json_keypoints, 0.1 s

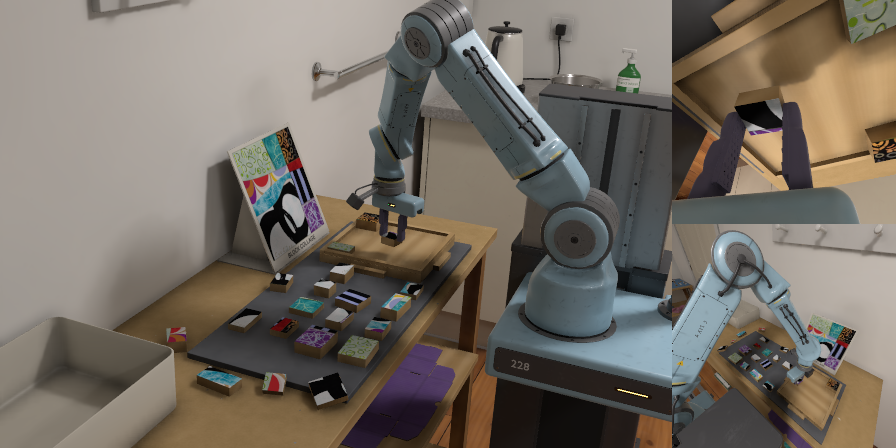R -111 -411 87, 0 0 -100, -22 -98 0, 32. Camera 1424 166 757, -85 -38 -37, -42 91 3
{"arm": {"points": [-111.7, -410.3, 206.9, -105.5, -385.2, 86.9, -117.1, -436.3, 87.0]}}

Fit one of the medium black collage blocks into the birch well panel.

{"arm": {"points": [-162.7, -378.3, 205.9, -161.1, -355.7, 85.9, -163.4, -401.7, 86.0]}}
